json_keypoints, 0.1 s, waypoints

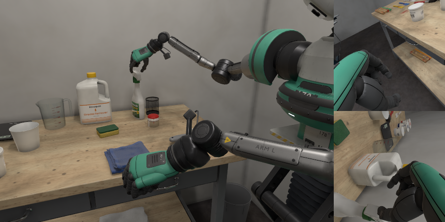R 409 -726 286, 10 -59 -80, 98 17 0, 25, tips 15 19 125, 15 74 125, 6 44 74, -10 40 66, -21 39 59. L 551 -16 126, 14 -35 -92, -96 17 -21, 20, tips 15 -22 124, 15 -71 126, 6 -44 74, -10 -40 66, -22 -39 60. Camera 624 416 469, -30 -90 -33, -95 31 -1
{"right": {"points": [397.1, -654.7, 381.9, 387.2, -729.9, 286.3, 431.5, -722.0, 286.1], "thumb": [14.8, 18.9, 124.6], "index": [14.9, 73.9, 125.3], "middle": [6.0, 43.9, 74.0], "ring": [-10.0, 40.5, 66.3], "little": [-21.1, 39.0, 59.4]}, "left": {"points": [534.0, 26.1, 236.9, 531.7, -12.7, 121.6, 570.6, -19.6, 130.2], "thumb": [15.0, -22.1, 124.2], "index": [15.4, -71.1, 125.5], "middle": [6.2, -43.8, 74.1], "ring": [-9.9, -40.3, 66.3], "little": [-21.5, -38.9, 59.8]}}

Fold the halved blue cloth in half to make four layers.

{"right": {"points": [422.1, -614.9, 357.8, 411.9, -679.5, 255.2, 452.4, -673.1, 255.3], "thumb": [15.3, 25.6, 123.6], "index": [15.4, 67.6, 124.3], "middle": [6.0, 44.0, 74.2], "ring": [-10.1, 40.6, 65.3], "little": [-20.8, 38.9, 59.5]}, "left": {"points": [533.8, 26.4, 236.2, 531.4, -12.5, 120.9, 570.2, -19.4, 129.5], "thumb": [15.2, -22.0, 124.2], "index": [15.6, -70.8, 125.2], "middle": [6.2, -43.8, 74.2], "ring": [-10.0, -41.1, 65.8], "little": [-21.2, -39.7, 59.2]}}
